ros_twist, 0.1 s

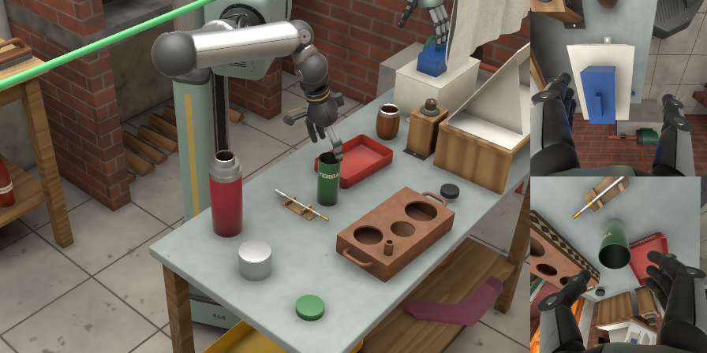R 365 -365 176, 21 16 -97, -59 81 1, 82, tips 0 -51 145, 23 49 147, 0 49 147, -23 49 147. L 525 169 262, 0 -1 -100, -87 50 -1, 126, tips 0 76 145, 23 -74 147, 0 -74 147, -23 -74 147. Base. Camera 623 -1829 1171, -22 77 -60, 96 28 0

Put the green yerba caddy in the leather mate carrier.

right_twist: {linear: {x: -0.005, y: -0.021, z: -0.078}, angular: {x: 0.00, y: 0.00, z: 0.00}}
right_gripper: {position: 0.077}
right_thumb: {thumb_x: 0.000, thumb_y: 0.054, thumb_z: -0.007}
right_index: {index_x: 0.000, index_y: -0.034, index_z: 0.000}
right_middle: {middle_x: 0.000, middle_y: -0.034, middle_z: 0.000}
right_ring: {ring_x: 0.000, ring_y: -0.034, ring_z: 0.000}
left_twist: {linear: {x: 0.000, y: 0.000, z: 0.000}, angular: {x: 0.00, y: 0.00, z: 0.00}}
left_gripper: {position: 0.126}
left_thumb: {thumb_x: 0.000, thumb_y: 0.000, thumb_z: 0.000}
left_index: {index_x: 0.000, index_y: 0.000, index_z: 0.000}
left_middle: {middle_x: 0.000, middle_y: 0.000, middle_z: 0.000}
left_ring: {ring_x: 0.000, ring_y: 0.000, ring_z: 0.000}
cmd_vel: {linear: {x: 0.000, y: 0.000}, angular: {z: 0.00}}
